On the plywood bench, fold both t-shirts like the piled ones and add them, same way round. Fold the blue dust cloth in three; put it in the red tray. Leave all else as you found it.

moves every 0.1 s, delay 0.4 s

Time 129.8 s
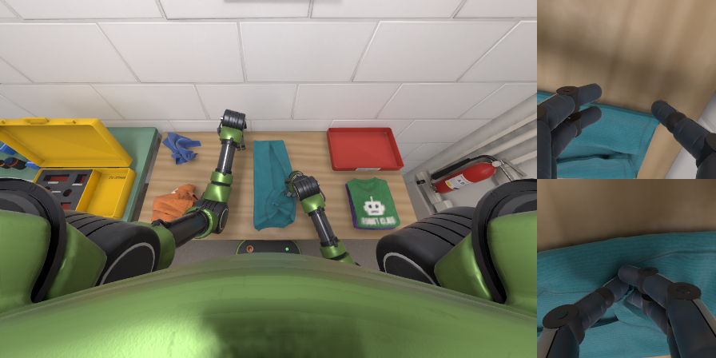C566 R531704322483599500495500400000t500494646i512501646m488504648e568653222 L473686381500600500484500599045t500532645i512469646m488470647e458649281 E500566

R496490501500500495500 L493500499500498500500
R491485503500501489500 L487500499500497500500
R487484504500501485500 L482500500501497500500
R483486505500500481500 L479499500501497500500
R481491506500499480500 L479499499500497500500
R479495505499498479500 L480499499500497500500
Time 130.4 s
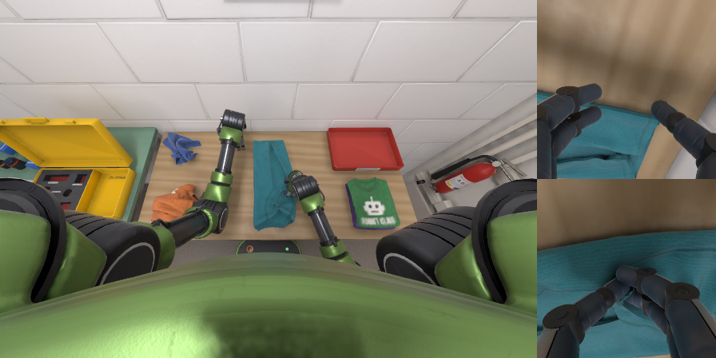C566 R530702322486599500495500400000t500494646i512500646m488504648e569653225 L472686381500600500483500599045t500532645i512469646m488470647e457649281 E500566

R477497505499498479500 L483499499500497500500
R476499505499497479500 L485499499
R476501504500497479500 L487499499500498500500
R475505504499497479500 L489499499
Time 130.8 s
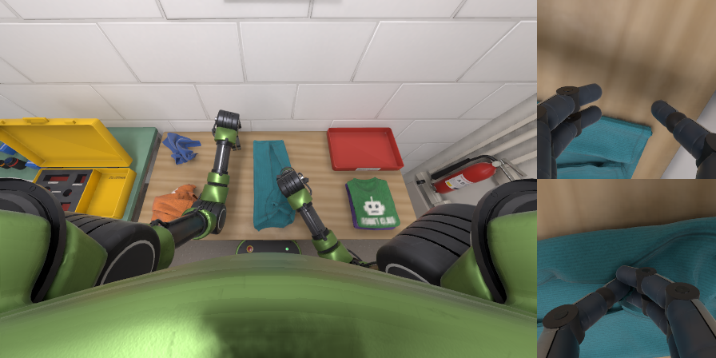C566 R525698324507600500496500400000t500494645i512500646m488504648e566655236 L466686381500600500480500598045t500532645i512469646m488470647e455649280 E500566

R476508503499497479500 L491499499500498500500
R479509503499498483500 L494499499
R484508502499498487500
R491505500 L499500499
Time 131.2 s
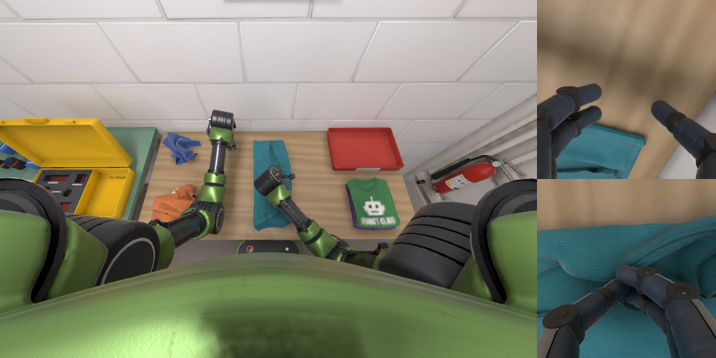C566 R519698326528596499498500400000t500495645i512500646m488504648e560656245 L461686381500600500477500597045t500532645i512469646m488470647e454650280 E500566

hold
hold
hold
hold
